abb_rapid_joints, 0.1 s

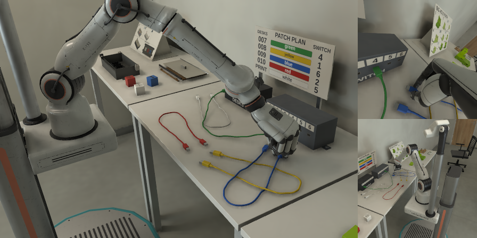R joints 35 40 93 -50 18 67, 652 -428 21, 13 6 -99, 45 -90 0, 1, tips 22 48 177, 24 78 178, 9 62 94, -14 58 84, -30 58 76. Torso joints 488. Base. Camera -31 -1128 663, 36 81 -47, 89 -44 -7
MoveAbsJ [34.8,39.7,92.8,-49.6,18.0,67.4], vmax, fine, tool0;
g_MoveTo 0.7;
Set_thumb [21.6,48.0,176.6];
Set_index [23.6,78.0,178.4];
Set_middle [9.1,62.0,94.3];
Set_ring [-13.5,57.7,84.1];
Set_little [-30.3,57.8,75.6];
Set_torso [488.5];
Set_base [0.0,0.0,0.0];

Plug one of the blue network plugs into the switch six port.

MoveAbsJ [34.7,39.3,92.9,-49.1,18.3,66.8], vmax, fine, tool0;
g_MoveTo 0.0;
Set_thumb [23.5,69.8,169.9];
Set_index [26.8,56.4,169.7];
Set_middle [9.1,62.0,91.0];
Set_ring [-14.5,58.6,80.8];
Set_little [-30.0,58.2,74.0];
Set_base [-0.1,0.0,0.0];
